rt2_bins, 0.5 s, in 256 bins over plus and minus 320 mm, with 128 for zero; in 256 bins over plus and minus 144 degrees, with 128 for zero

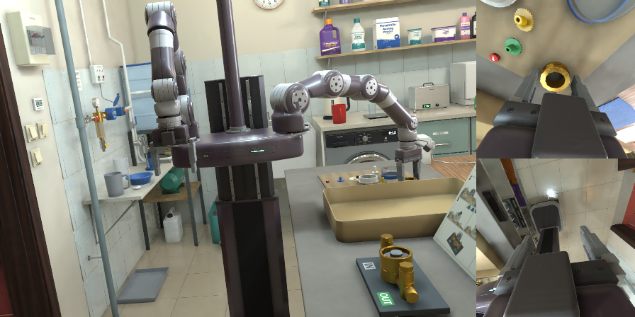R 309 -159 1133, 0 0 -100, 0 -100 0, 94. L -222 647 894, 0 0 -100, -45 89 0, 68. Base. Camera 1531 124 1394, -98 -8 -20, -6 99 -11

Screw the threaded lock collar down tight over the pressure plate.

0 128 128 128 128 128 128 0 128 128 128 128 128 128 136 128 128 128
